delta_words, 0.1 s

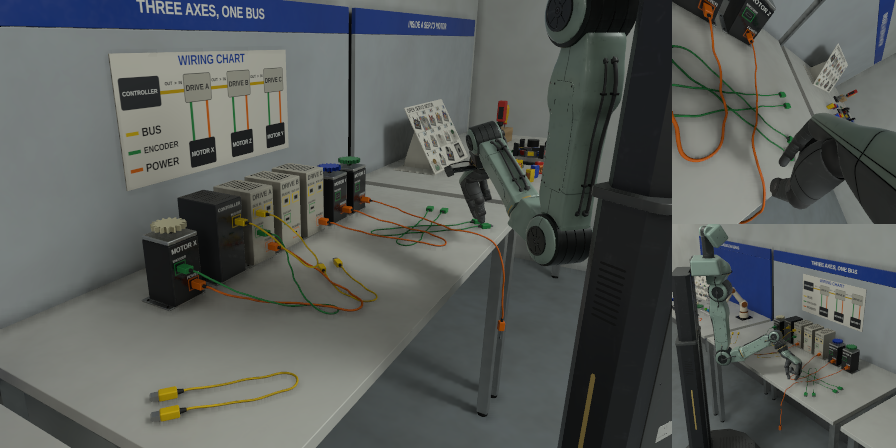R 388 448 1382, 26 96 -1, -6 3 100, 10, tips 20 35 148, 21 77 150, 8 52 90, -13 49 80. Base. Camera 521, 0 32 95, 100 0 0

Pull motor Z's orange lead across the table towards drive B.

R right 6 down 8 near 7 tipaway 1 cw 4 tipleft 1 open 1t500500500i499500500m500500500r500500500 B500500500
